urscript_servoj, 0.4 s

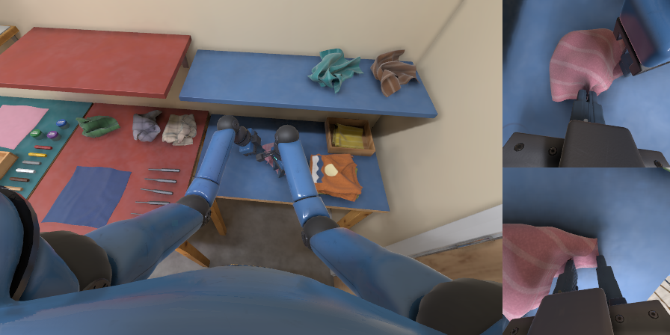R joints -18 24 76 1 -100 77, 553 -58 816, -1 1 -100, -85 -52 0, 30. L joints -8 26 70 31 -82 -82, 622 21 843, 15 -54 -83, -99 -4 -16, 2. Torso joints 674. Base. Camera 98 7 1584, 51 6 -86, 11 -99 0
servoj([-0.3162, 0.4174, 1.3260, 0.0139, -1.7492, 1.3418]) # right
rq_move(174) # right
servoj([-0.1452, 0.4588, 1.2265, 0.5421, -1.4385, -1.4381]) # left
rq_move(248) # left
set_torso([0.674])
set_base([0.000, 0.000, 0.0000])

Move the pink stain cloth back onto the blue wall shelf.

servoj([-0.3154, 0.4223, 1.2957, 0.0143, -1.7253, 1.3407]) # right
servoj([-0.1447, 0.4629, 1.2171, 0.5428, -1.4349, -1.4409]) # left
rq_move(255) # left
